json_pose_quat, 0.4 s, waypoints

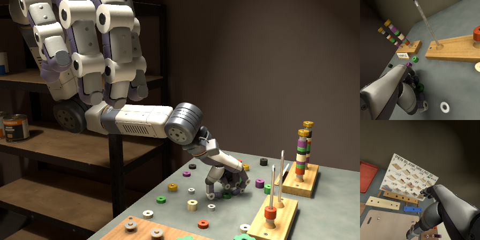R 633 53 356, 0 0 -100, 100 0 0, 96, tips 15 -12 123, 21 106 124, 4 106 125, -13 107 122, -28 104 102. L 407 524 -4, 0 0 -100, -37 -93 0, 18, tips 17 -24 106, 17 -70 107, 6 -43 74, -10 -40 66, -22 -39 60. Camera 870 -72 387, -70 67 -25, 69 72 0
{"right": {"position": [0.633, 0.053, 0.356], "rotation": [0.000, -0.707, -0.707, 0.000], "gripper": 0.096, "thumb": [0.015, -0.012, 0.123], "index": [0.021, 0.106, 0.124], "middle": [0.004, 0.106, 0.125], "ring": [-0.013, 0.107, 0.122], "little": [-0.028, 0.104, 0.102]}, "left": {"position": [0.407, 0.524, -0.004], "rotation": [0.001, -0.982, 0.188, 0.000], "gripper": 0.018, "thumb": [0.017, -0.024, 0.106], "index": [0.017, -0.070, 0.107], "middle": [0.006, -0.043, 0.074], "ring": [-0.010, -0.040, 0.066], "little": [-0.022, -0.039, 0.060]}}

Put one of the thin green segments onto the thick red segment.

{"right": {"position": [0.633, 0.053, 0.355], "rotation": [0.000, -0.708, -0.706, 0.000]}, "left": {"position": [0.407, 0.524, -0.005], "gripper": 0.011, "thumb": [0.017, -0.029, 0.106], "index": [0.017, -0.066, 0.107], "little": [-0.022, -0.040, 0.059]}}
